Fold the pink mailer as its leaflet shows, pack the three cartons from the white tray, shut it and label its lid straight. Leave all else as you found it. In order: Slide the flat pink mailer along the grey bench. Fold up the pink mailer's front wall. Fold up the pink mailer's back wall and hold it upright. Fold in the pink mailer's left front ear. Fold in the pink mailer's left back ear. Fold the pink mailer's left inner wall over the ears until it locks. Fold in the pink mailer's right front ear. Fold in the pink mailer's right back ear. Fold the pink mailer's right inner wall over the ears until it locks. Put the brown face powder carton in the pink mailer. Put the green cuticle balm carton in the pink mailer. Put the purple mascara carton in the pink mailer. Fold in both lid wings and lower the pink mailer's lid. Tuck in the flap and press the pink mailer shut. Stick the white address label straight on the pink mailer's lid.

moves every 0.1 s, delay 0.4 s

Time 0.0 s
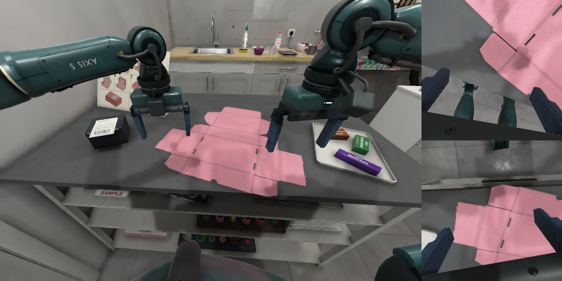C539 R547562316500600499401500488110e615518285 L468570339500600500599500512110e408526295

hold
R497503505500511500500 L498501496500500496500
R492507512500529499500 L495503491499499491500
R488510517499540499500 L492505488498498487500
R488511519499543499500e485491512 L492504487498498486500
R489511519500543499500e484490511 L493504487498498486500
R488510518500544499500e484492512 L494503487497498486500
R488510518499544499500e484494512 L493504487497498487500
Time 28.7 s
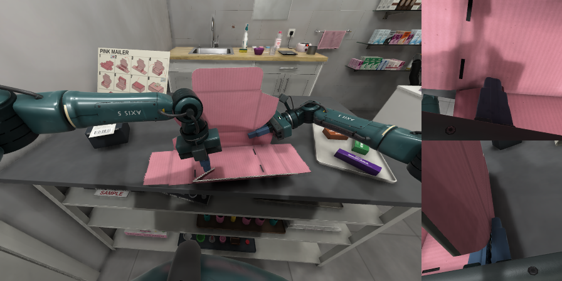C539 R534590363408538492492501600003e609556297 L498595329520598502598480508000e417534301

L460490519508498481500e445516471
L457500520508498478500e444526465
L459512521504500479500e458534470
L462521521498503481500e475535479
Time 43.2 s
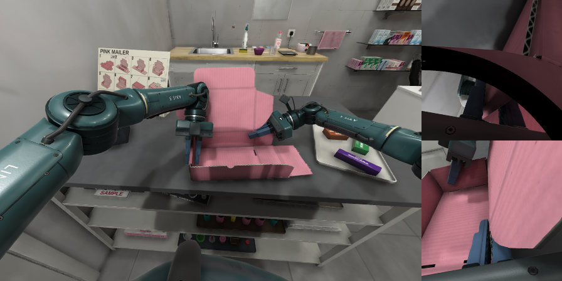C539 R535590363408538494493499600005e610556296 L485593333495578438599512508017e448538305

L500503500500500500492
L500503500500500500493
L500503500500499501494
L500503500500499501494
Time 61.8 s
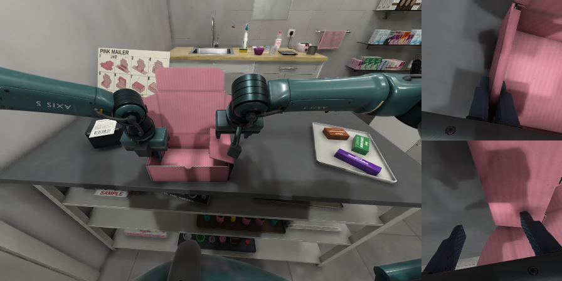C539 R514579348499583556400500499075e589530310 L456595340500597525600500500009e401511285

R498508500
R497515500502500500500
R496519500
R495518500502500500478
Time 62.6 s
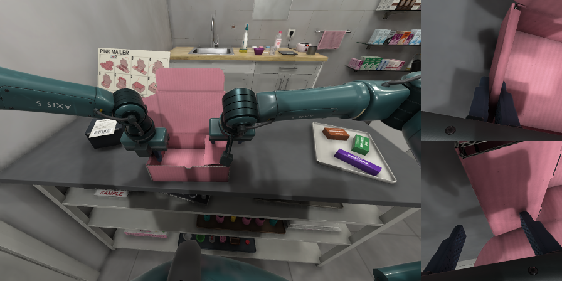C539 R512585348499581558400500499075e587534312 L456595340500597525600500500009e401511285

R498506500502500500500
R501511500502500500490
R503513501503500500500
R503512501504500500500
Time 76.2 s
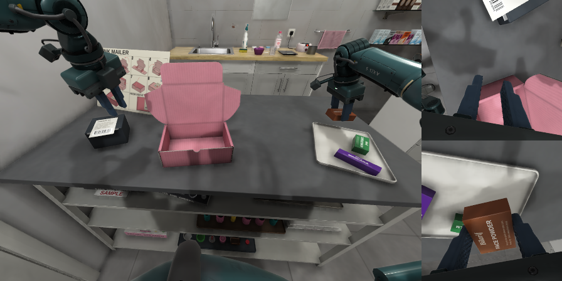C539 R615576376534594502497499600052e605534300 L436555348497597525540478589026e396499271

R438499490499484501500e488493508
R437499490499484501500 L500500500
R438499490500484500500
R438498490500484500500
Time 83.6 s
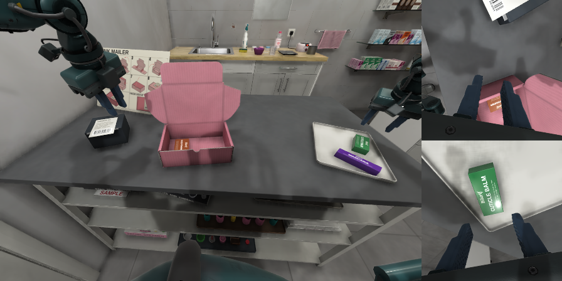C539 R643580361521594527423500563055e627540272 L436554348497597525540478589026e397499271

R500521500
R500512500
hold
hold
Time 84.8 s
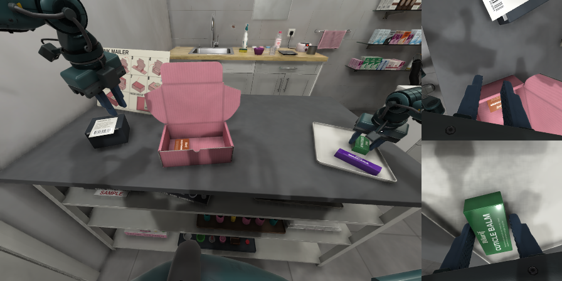C539 R642600360521594527423500563047e628544271 L436554348497597525540478589026e397499271

R500500500500500500496
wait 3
R500474500
R498449500
R488444499500498500500
R475454499500496499500
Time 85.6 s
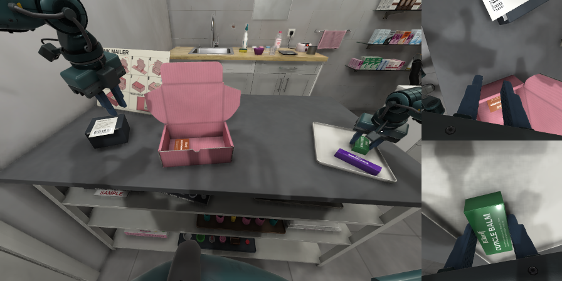C539 R642600360522594527423500563041e628544271 L436554348497597525540478589026e397499271

R459473500500493499500
R446490500500491500500
R439498500499491500500e496495508
R438499500499490500500e495494510
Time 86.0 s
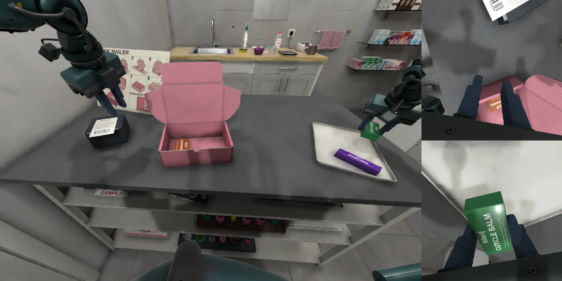C539 R637579360521594527421500561041e627541271 L436554348497597525540478589026e397499271

R439499500500490501500e493495514
R439500499500490501500e491497517
R439499499500490500500e489495519
R439499500500490500500
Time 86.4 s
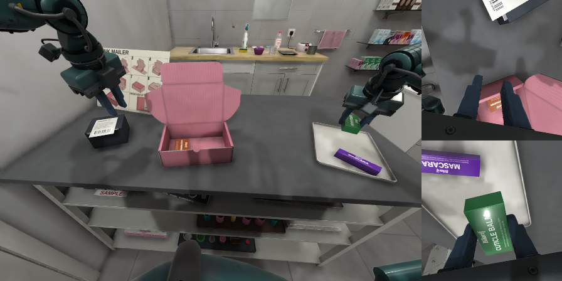C539 R612576361518594530413501549041e626539275 L436555348497597525540478589026e397499271

R439498500500490500500
R439499499500490500500
R439499499500490501500
R439499500500490501500
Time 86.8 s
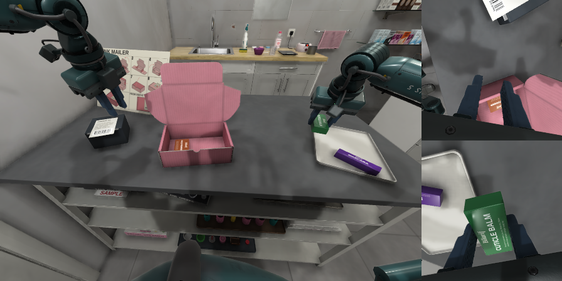C539 R585576361513594532407500536041e621537283 L436555348497597525540478589026e397499271

R439499500500490500500e471492528
R439498499500490500500e468490527
R439498499500490500500
R439499499500490500500
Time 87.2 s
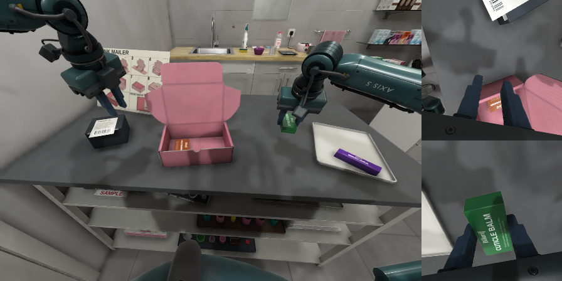C539 R558575360508594534402500522041e611535295 L436555348497597525540478589026e396499271

R439499500500490501500
R439499500500490501500
R439498499500490500500
R443498499500491500500
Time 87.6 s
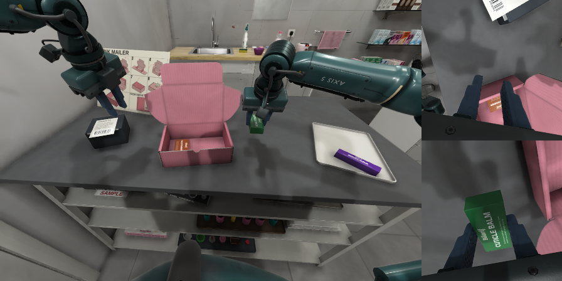C539 R531575360503594534400501507041e595532307 L436555348497597525540478589026e396499271

R464499499500494501500
hold
hold
hold
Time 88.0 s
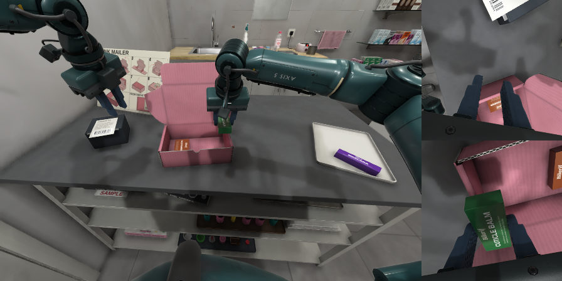C539 R505574360498594534400501492041e576530315 L436555348497597525540478589026e397499271

R500500500
hold
R502510499
R503529497
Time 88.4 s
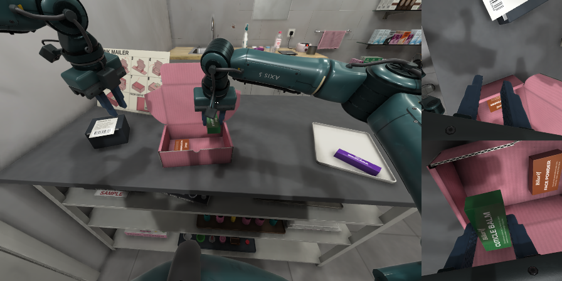C539 R502574360496594534400500490041e574530316 L436555348497597525540478589026e396499271

R504544497
R502547499
R500542500
R499533500
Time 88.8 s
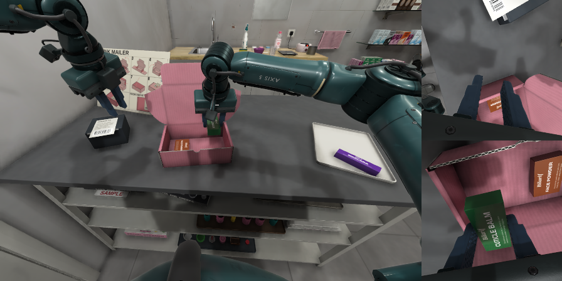C539 R503580360497594534400500490041e575533316 L436555348497597525540478589026e396499271

R499521500501500500511
R500509500
hold
hold
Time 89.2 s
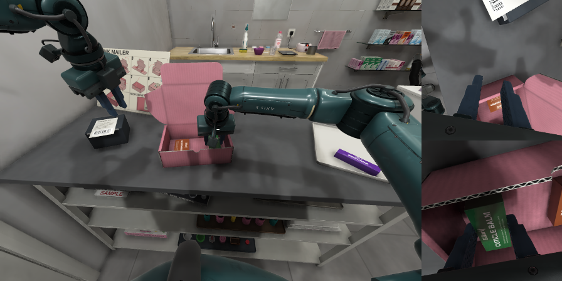C539 R503598359496594534400500490041e576542316 L436555348497597525540478589026e396499271

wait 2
R501483498
R501467497
R500460497e500477498
R502461497499501500496
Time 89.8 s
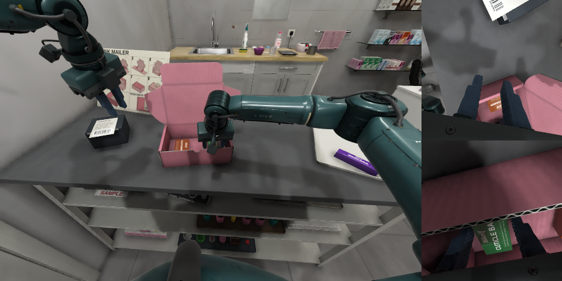C539 R503601359497594534400500490052e576543316 L436555348497597525540478589026e396499271

R512461499499507500500
R525464501500515500496
R541479498500525501496
R553495494499532502496
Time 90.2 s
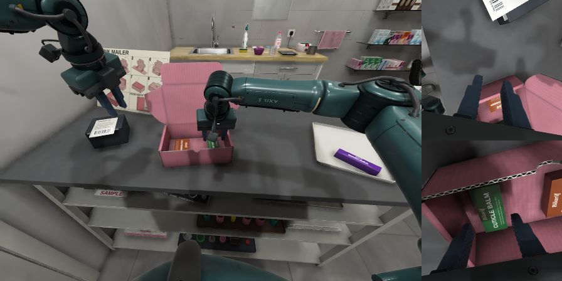C539 R503585358497594534400500491050e577534316 L436555348497597525540478589026e397499271

R559503492499535502497
R560503492499536502500
R559503492499536501500
R558503491499536501500
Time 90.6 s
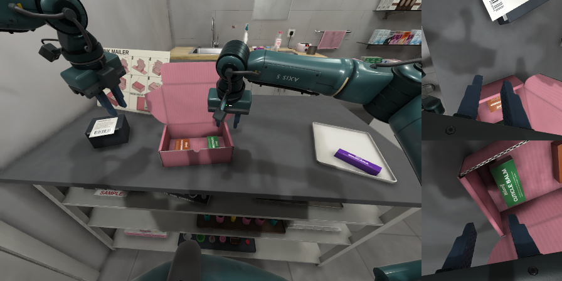C539 R520575357507594533403498525042e586530312 L436555348497597525540478589026e397499271

R558503490499535502500
R558502490499535502500
R557503490499536502500e526501477
R556503491499536502500e524502477
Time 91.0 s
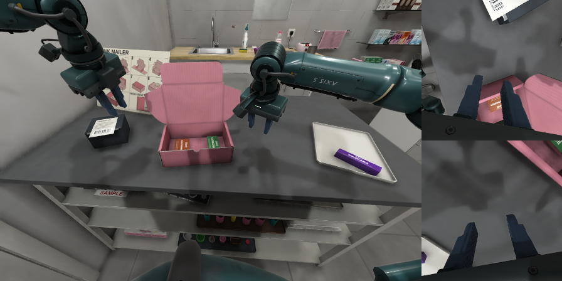C539 R546576353520595524430496572041e600532304 L436555348497597525540478589026e396499271

R556502491499535501500
R557503490499535501500
R556503490499535502500
R555502490499535502500
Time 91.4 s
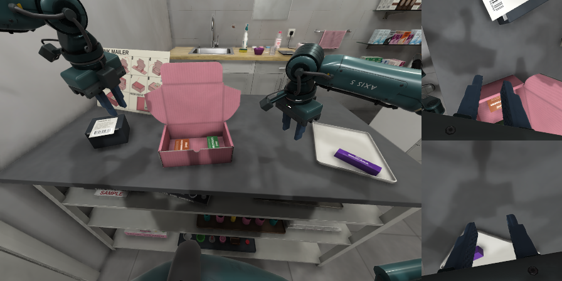C539 R571578348526596511477496597041e612534293 L436555348497597525540478589026e396499271

R555502490499535502500
R555502491499535501500
R554503491499535501500
R550503491499533501500
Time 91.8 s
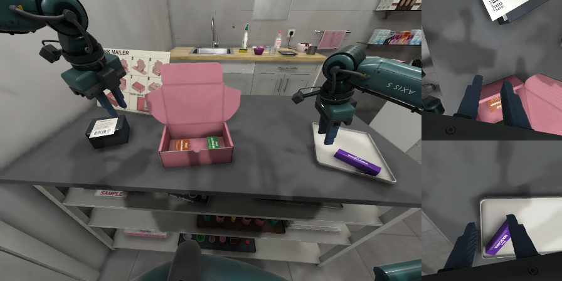C539 R595579344525597495530497595041e621537283 L436555348497597525540478589026e396499271

R531502495500521501500
R511500499
hold
hold
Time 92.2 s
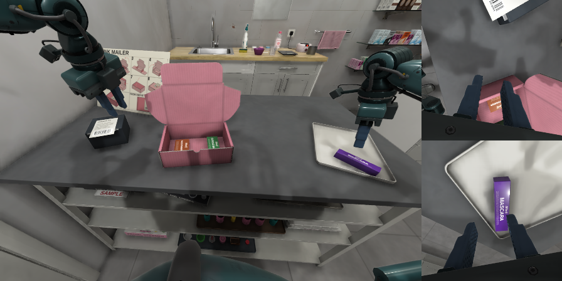C539 R619580339516597482574500567041e625539277 L436555348497597525540478589026e396499271

R499500500
hold
R499509501
R499526502
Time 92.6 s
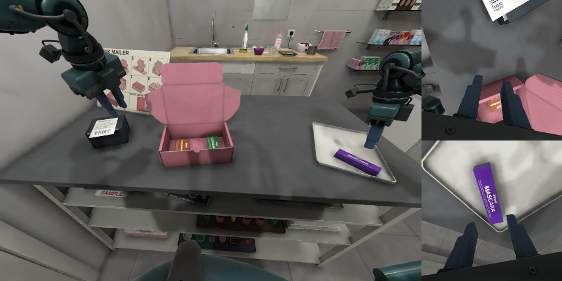C539 R622580339515597481578500562041e625539276 L436555348497597525540478589026e396499271

R500537502
R500536502
R500530501500501500500
R500524501
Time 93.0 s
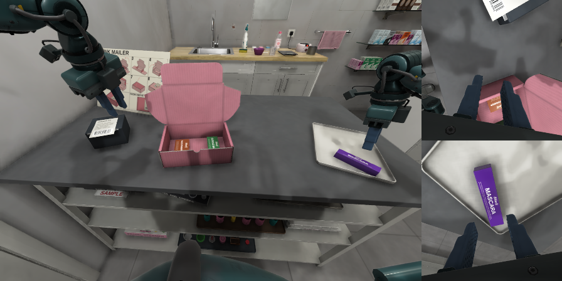C539 R621585339515597481578500563041e625541276 L436555348497597525540478589026e396499271

R500516500
R500507500
hold
R500500500
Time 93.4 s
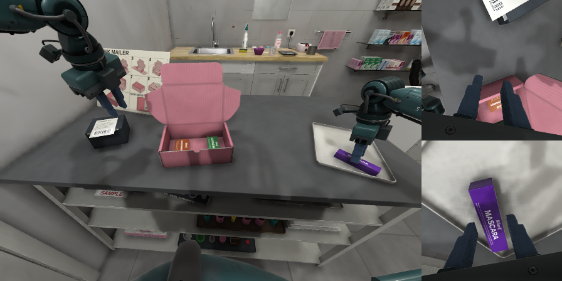C539 R621599340515597481579500562041e625544276 L436555348497597525540478589026e396499271

R500500500500500500496
hold
R500500500500500500496
R500500500500500500496
R500500500500500500496
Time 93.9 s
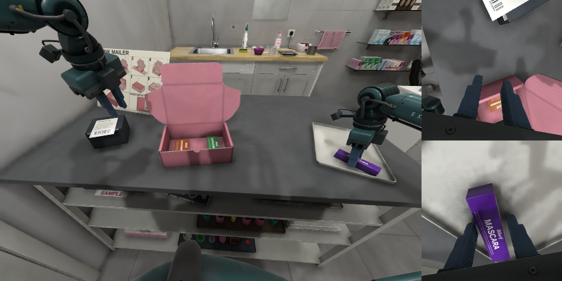C539 R621601340515597481578500562041e625544276 L436555348497597525540478589026e396499271

R500500500500500500496
R500500500500500500496
R500500500500500500496
hold
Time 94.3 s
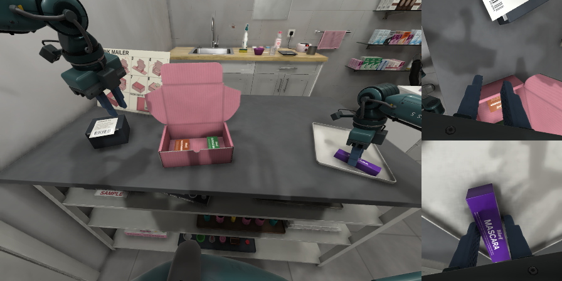C539 R621601340515597481579500562031e625544276 L436555348497597525540478589026e396499271

hold
R500500500500500500496
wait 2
R500473499e499491500
R497447499500498500500e499485501
R485443501500492500500
R471456504499484500500
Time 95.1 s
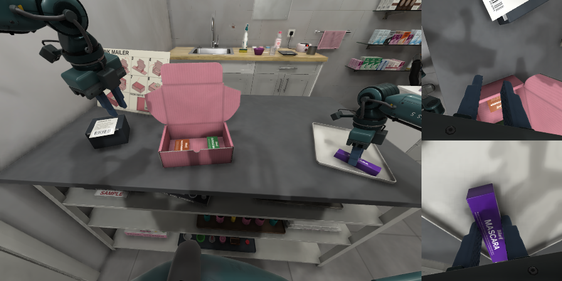C539 R621601340515597481579500562028e625544276 L436555348497597525540478589026e396499271

R456475507499474500500
R444491508500468500500
R438498508500465499500
R437499509500465500500e483492523
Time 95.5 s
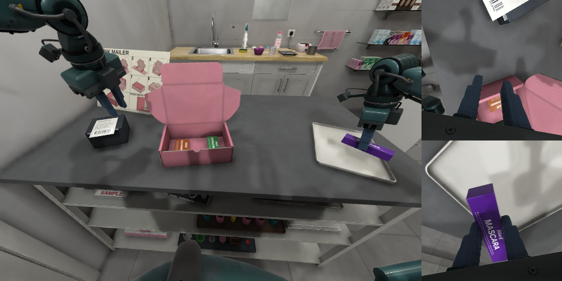C539 R615579341517597483570500571028e624538278 L436555348497597525540478589026e396499271

R437499510500465501500
R437498509500465501500
R437499509500464500500
R437499509500464500500
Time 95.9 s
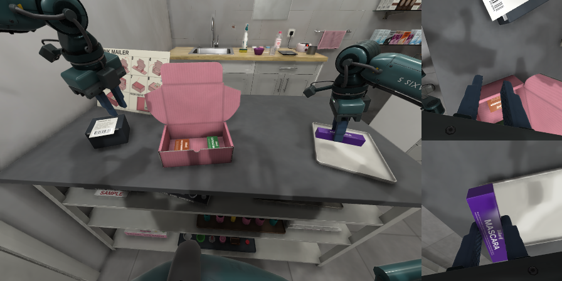C539 R589577344524597494526500596028e618535287 L436555348497597525540478589026e396499271

R437499509500465500500
R436498509500465501500e465491525
R436499509500465501500
R435498509500465500500
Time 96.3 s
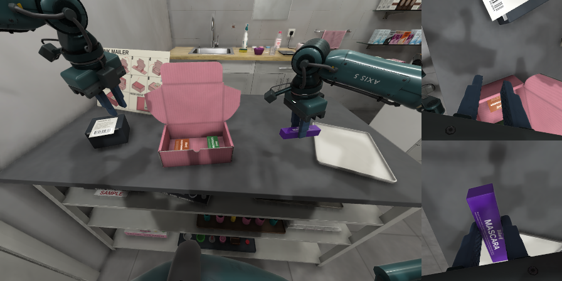C539 R562576349524597506473500596028e607533299 L436555348497597525540478589026e397499271

R435499509500465500500
R435499508500465501500
R435499508501465501500
R435498508501464500500
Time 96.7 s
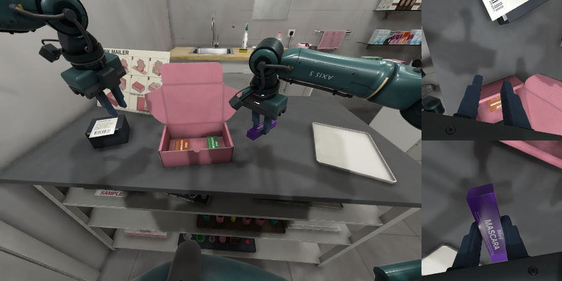C539 R533575353517597517428501569028e590530309 L436555348497597525540478589026e396499271

R435498508500464500500
R439498507500467501500
R462499504500480501500
R488500502501493500500
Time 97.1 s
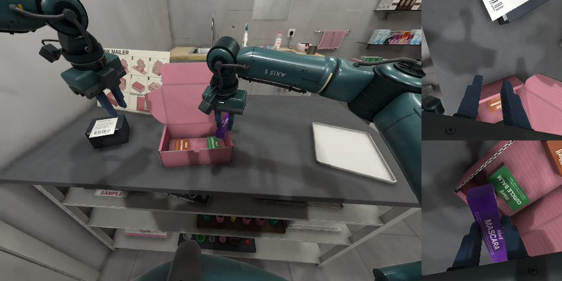C539 R505575357506597523402501522028e571530316 L436555348497597525540478589026e396499271

R501500501
hold
hold
hold
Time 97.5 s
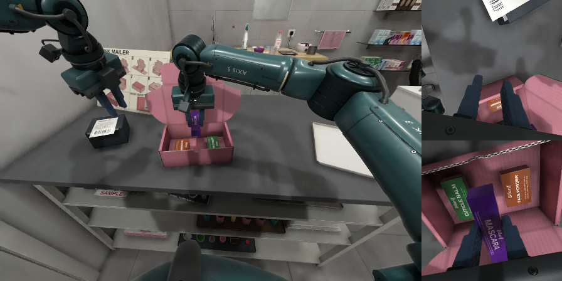C539 R488575359498597524400500490028e558530318 L436555348497597525540478589026e397499271

R503519498
R506539497
R504548498
R502546499
R500538499
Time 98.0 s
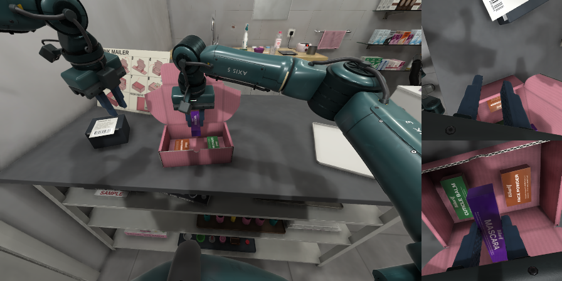C539 R488575359498597525400500491028e559532318 L436555348497597525540478589026e396499271

R500528500500500501511
R500515500
hold
hold
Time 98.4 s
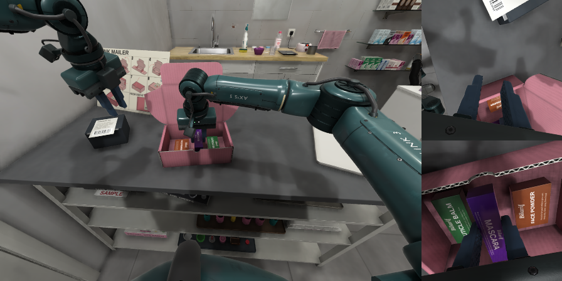C539 R490595357498597524400501490028e561541319 L436555348497597525540478589026e396499271

hold
hold
hold
R500479497
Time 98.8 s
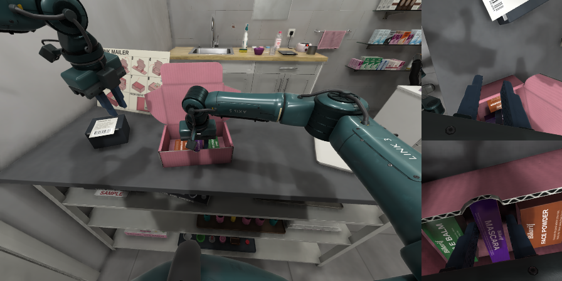C539 R490601357497597524400500490039e562543319 L436555348497597525540478589026e396499271

R502458493
R505449492500503500500
R511452494499507501500
R522459498499516504500
R533466502500524506500
R540470505500528507500
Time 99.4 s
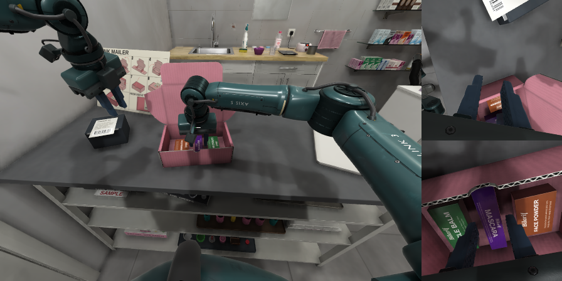C539 R490589356497597525400500491039e563536318 L436555348497597525540478589026e397499271

R541471506499530508500
R541472507499530508500
R541472506499530508500
R542472506500530508500
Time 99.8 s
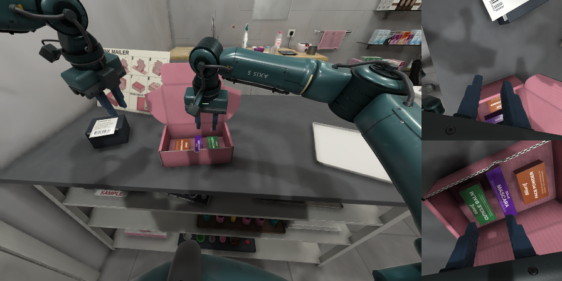C539 R501572355498597525402493518039e574529315 L436555348497597525540478589026e396499271

R542472506499530507500e524489486
R541472506499530507500e521488486
R538474506499528507500
R524484504500517504500
